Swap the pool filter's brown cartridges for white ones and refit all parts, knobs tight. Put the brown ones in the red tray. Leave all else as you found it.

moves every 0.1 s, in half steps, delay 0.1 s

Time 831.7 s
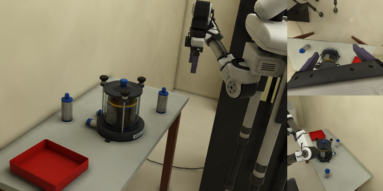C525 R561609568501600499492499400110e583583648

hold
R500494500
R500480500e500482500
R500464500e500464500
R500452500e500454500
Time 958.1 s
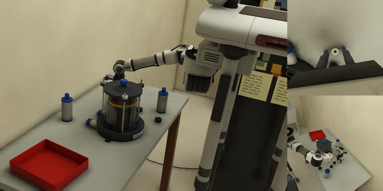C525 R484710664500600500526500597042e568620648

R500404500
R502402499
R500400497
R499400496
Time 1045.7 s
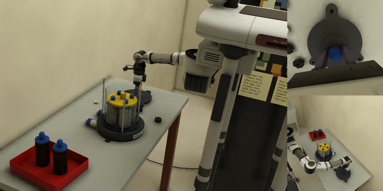C525 R511707695500600500509500600035e584628646

hold
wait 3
R500484500
R500466500
R500432500
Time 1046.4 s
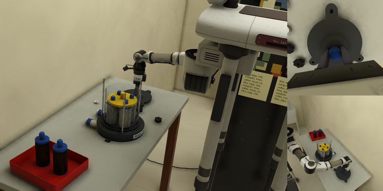C525 R511704695500600500509500600035e584626646

R500406497
R502390499
R499390498
R499392498
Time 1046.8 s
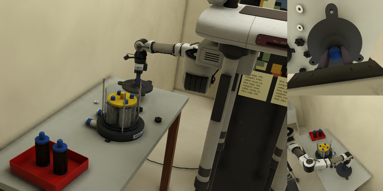C525 R511684695500600500509500600035e586616646

R499394496e505458497
R498394484e507458495
R493394466500502500500e507448493
R484394433500504500500
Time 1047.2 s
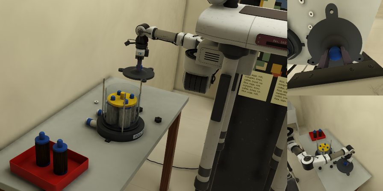C525 R510662692500600500509500600035e588606645

R479396402500506500500
R475402383500506500500
R473412372498506501500
R472440368498506501500
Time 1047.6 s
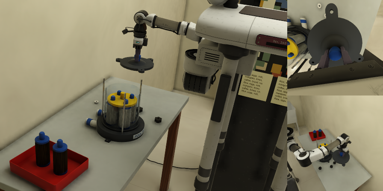C525 R505641669499600501514499599035e591594642

R472468368499508498500
R472488368499508498500
R469496367498506501500
R472500368498506501500
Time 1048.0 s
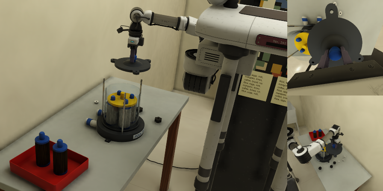C525 R499637642500600501519499598035e589588640

R472502368498506501500
R473500372498506501500
R474500381498506501500e443506513
R480506406498506501500e446520517
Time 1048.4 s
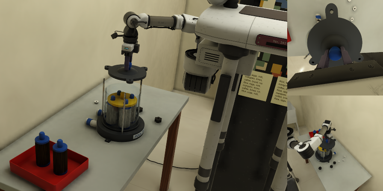C525 R494637616500600501523499597035e580584641

R485514437
R491524467
R498526487
R499518498
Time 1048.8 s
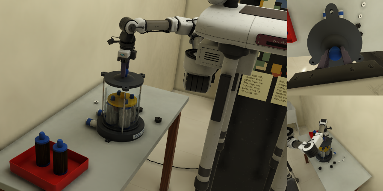C525 R492642607500600501525500597035e575587643

hold
hold
hold
R500500500
R500504500
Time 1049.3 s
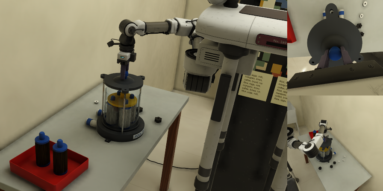C525 R492643607499600500525500597035e575587643

R502508499499502498500
R502508499
R500508500500500500500
R500508500
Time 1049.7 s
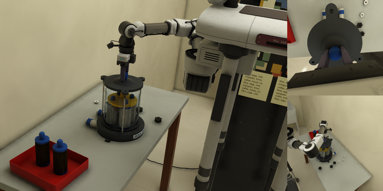C525 R492646607500600500525500597035e574588643

R500508500
R500508500
R500508500
R500508500
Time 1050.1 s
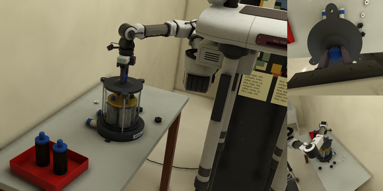C525 R492648607500600500525500597035e574589644

R500508500
R500508500
R500508500
R502508499
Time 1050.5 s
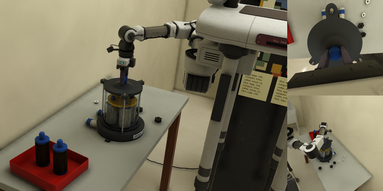C525 R492650607500600500525500597035e574590644

R502508499
R500508500
R500508500
R500508500
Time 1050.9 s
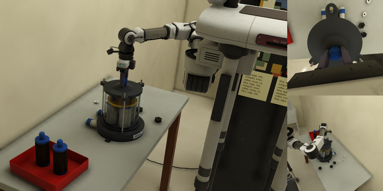C525 R492653607500600500525500597035e574591644

R501506502
hold
hold
R500498500
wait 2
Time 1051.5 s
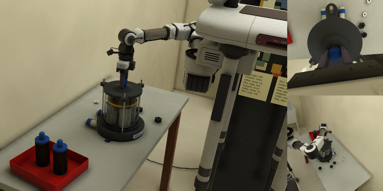C525 R492653607500600500525500597035e574592644

hold
R500496500
hold
hold
hold
R500498500500500500523
R500500500
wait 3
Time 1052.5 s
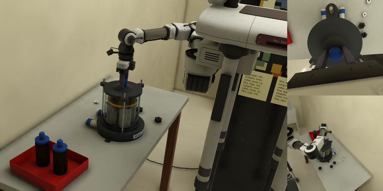C525 R492653607500600500525500597058e574592644

hold
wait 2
R502490499
R502476499
R500456500
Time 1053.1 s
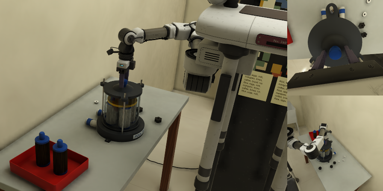C525 R492651607500600500525500597058e574591644

R498444501500500500484
R497456517
R496476535
R492490565
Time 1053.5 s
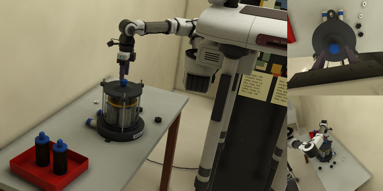C525 R491642611500600500525500597044e575587643

R488498590
R485512609
R483526620
R482552626
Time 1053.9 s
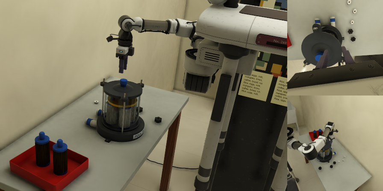C525 R488645632500600499525501597042e577592644

R482574626503502500500
R483590620
R485596609
R489600584
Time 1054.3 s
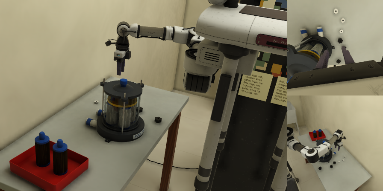C525 R485662656500600500526500597042e575602647

R492600557
R495598528
R497598510
R498598501
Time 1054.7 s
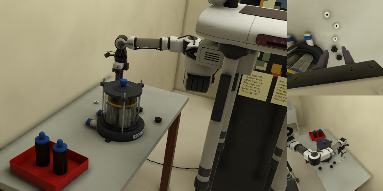C525 R484683664501600500526500597042e572613648

R498598501
R498596501e494554499
R501588502e493556497
R501566502e498540497
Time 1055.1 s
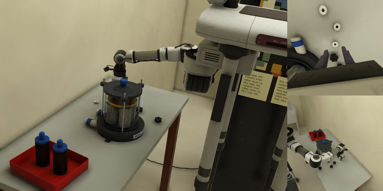C525 R484703664501600500526500597042e571624648

R500542500e496520498
R500520500
R500506500
hold
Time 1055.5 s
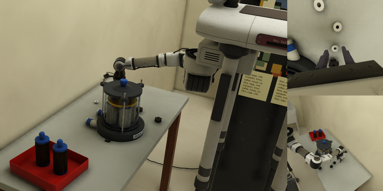C525 R484709664500600500526500597042e570627647

hold
R498512501
R498524501
R500528500
R500524500
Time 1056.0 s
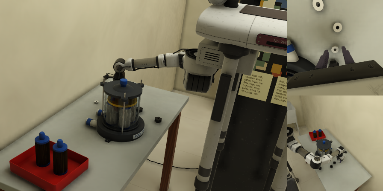C525 R484712664500600500526500597042e569629647

hold
R500504500
hold
R500500500500500500460
R500500500500500500460
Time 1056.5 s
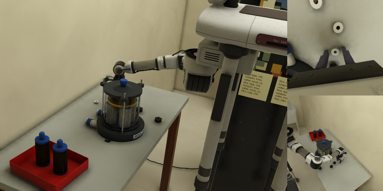C525 R484714664500600500526500597042e569630647

R500500500500500500460
R500500500500500500468
hold
hold
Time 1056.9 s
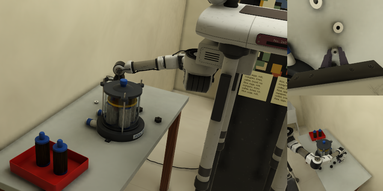C525 R484714664500600500526500597021e569630647

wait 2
R500486500
R500468500
R500440500
R500416497
R499402498
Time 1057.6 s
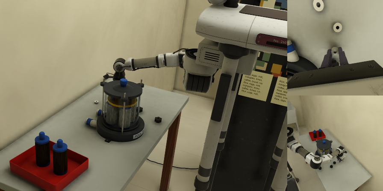C525 R484705664500600501526499597021e571623648

R500400497
R500400497
R498400494
R491400477
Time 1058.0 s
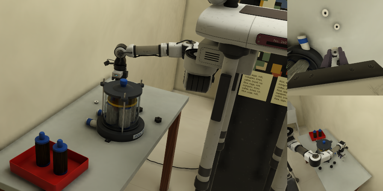C525 R484684664500600501526499597021e572612648

R483400453
R473400421e482454496
R465402400
R459406384
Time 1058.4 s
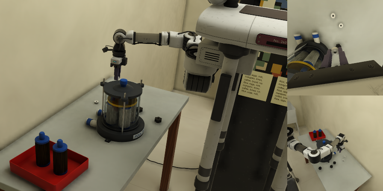C525 R480663652500600501526499597021e569602647

R457414378
R458436383
R462462392
R471486418498500501500
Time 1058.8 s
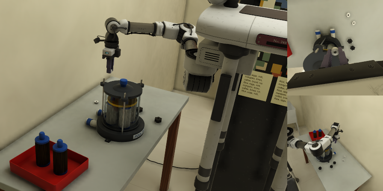C525 R471647628500600501526499597021e558592644

R479502444
R490516473
R496524491
R498518501
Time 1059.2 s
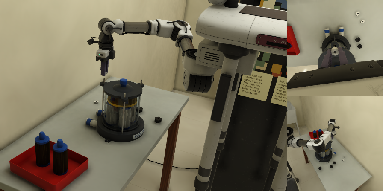C525 R468648617500600501526499597021e554593644

hold
hold
R500500500
R500502500
R500506500
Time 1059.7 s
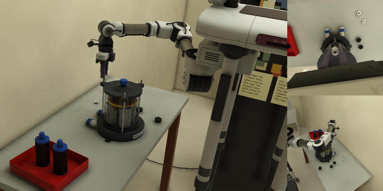C525 R467649618500600501526499597021e554593644

R502508499
R502510499
R500510500
R500512500
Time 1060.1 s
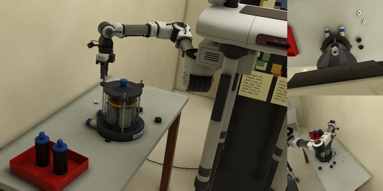C525 R468651617500600501526500597021e554594644

R500512500
R500510500
R500510500
R500510500
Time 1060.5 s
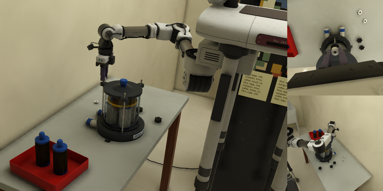C525 R468653617500600501526499597021e554595644

R500510500
R500510500
R500510500
R500510500
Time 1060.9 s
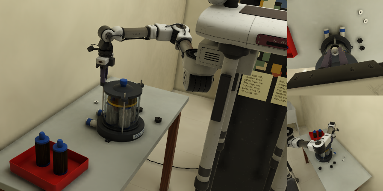C525 R468656617500600501526499597021e554596645

R500510500
hold
hold
hold
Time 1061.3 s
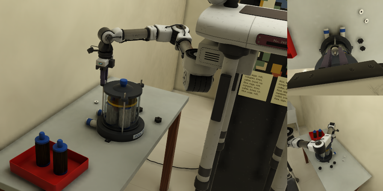C525 R468657617500600501526500597021e553597645

R500504500
R500506500
hold
R500508500
R500500500
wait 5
R498500501500500500521
hold
hold
R500500500
